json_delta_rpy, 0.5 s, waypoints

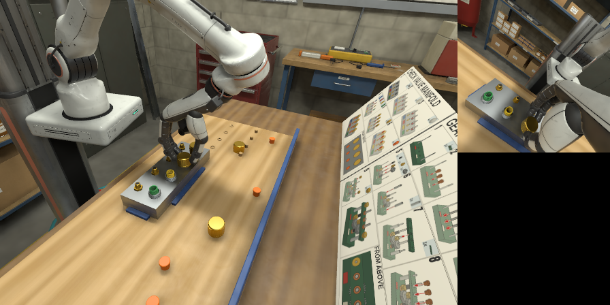R 517 -239 81, -1 -2 -100, -98 20 1, 30, tips 21 41 176, 34 93 177, 8 92 177, -15 61 80, -31 59 72. Base. Camera 694 -722 454, -10 81 -58, 99 16 6

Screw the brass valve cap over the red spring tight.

{"arm": {"position": {"x": -0.5, "y": -1.5, "z": -0.1}, "rotation": {"roll": 0.8, "pitch": -0.7, "yaw": -44.7}, "grip": 0.12, "thumb": {"thumb_x": -0.1, "thumb_y": 1.0, "thumb_z": 0.0}, "middle": {"middle_x": 0.0, "middle_y": 0.0, "middle_z": -0.1}, "ring": {"ring_x": -0.3, "ring_y": 0.5, "ring_z": -0.4}, "little": {"little_x": 0.7, "little_y": -0.1, "little_z": 0.0}}}
